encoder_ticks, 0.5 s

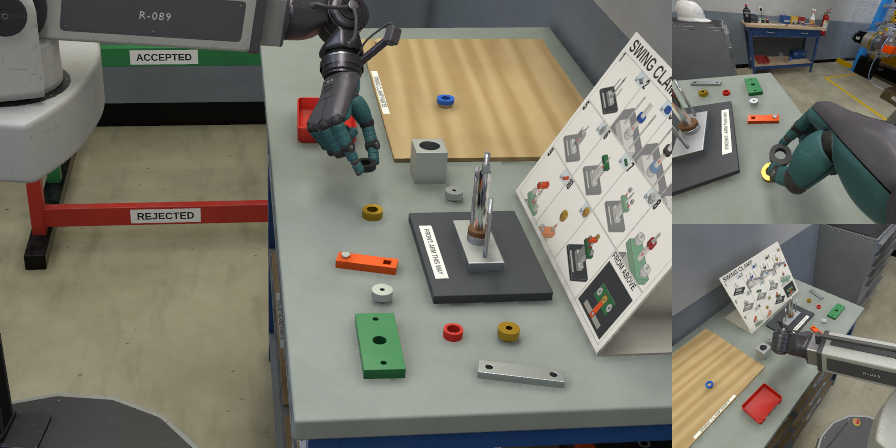R joints -23 81 17 -45 -97 156, 549 35 946, 47 -27 -84, -51 -86 0, 9, tips 15 25 122, 16 66 123, 7 33 70, -8 28 65, -17 31 57. Torso joints 686. Camera 589 -1377 1661, -5 86 -50, 100 7 3
1787,2967,17,1534,949,3821,9,15,25,122,16,66,123,7,33,70,-8,28,65,-17,31,57,686

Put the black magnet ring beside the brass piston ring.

1768,2917,31,1567,927,3901,0,16,37,118,17,56,120,7,32,71,-8,28,64,-16,31,58,686
